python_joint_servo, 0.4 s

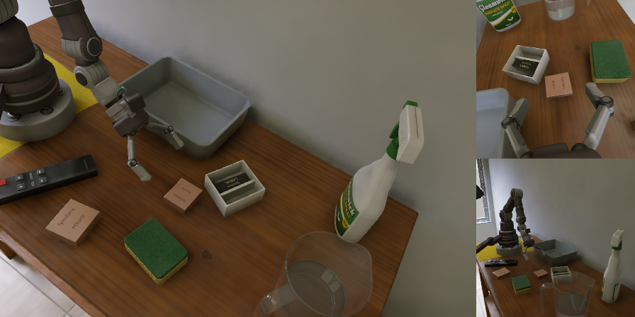R joints 31 40 -11 126 -2 -34 4, 265 -229 83, 56 -51 -66, -66 -75 3, 82. Camera 250 -643 593, 23 61 -76, 97 -20 13
arm.servo_j([0.533, 0.699, -0.185, 2.200, -0.034, -0.601, 0.078])
arm.gripper.move(0.082)

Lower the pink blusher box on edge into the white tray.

arm.servo_j([0.521, 0.811, -0.166, 2.183, 0.021, -0.711, 0.184])
